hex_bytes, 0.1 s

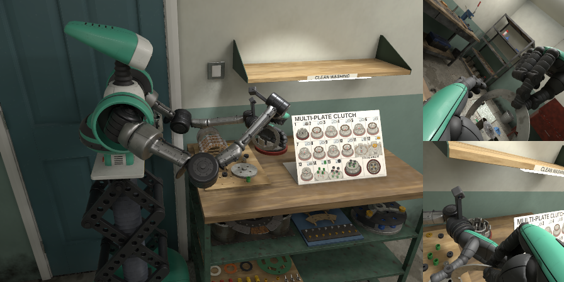R 213 513 1174, -25 89 38, 57 -18 80, 0, tips 15 40 124, 17 52 125, 6 45 63, -10 43 55, -22 42 51. L 208 568 1171, -32 5 -94, -95 2 33, 96, tips 15 33 110, 21 -126 110, 4 -127 112, -12 -127 108, -30 -122 87. Base. Camera 801, 0 44 90, 100 0 0

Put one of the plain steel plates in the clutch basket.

800800800800800800FFF800800800800800800800800800800800800800800800800801827800800800000800800800800800800800800800800800800800800800800800800
